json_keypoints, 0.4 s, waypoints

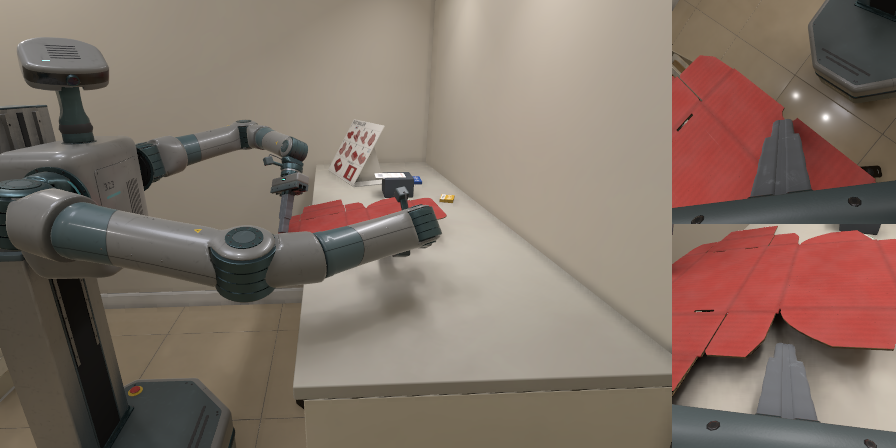R 760 10 879, -14 85 -51, 99 11 -10, 0. L 482 190 864, -13 -54 -83, -71 64 -30, 0. Base. Camera 623 -914 1274, 2 94 -34, 100 -2 -2
{"right": {"points": [777.1, -91.7, 940.1, 750.2, 8.9, 879.7, 770.0, 11.1, 877.8]}, "left": {"points": [498.1, 254.6, 963.6, 475.2, 196.2, 860.8, 489.4, 183.5, 866.8]}, "base": [0.0, 0.0, 0.000]}

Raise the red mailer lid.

{"right": {"points": [772.0, -71.9, 934.9, 744.5, 31.1, 878.9, 764.6, 33.3, 876.9]}, "left": {"points": [498.2, 254.7, 963.5, 475.4, 196.4, 860.6, 489.6, 183.6, 866.6]}}
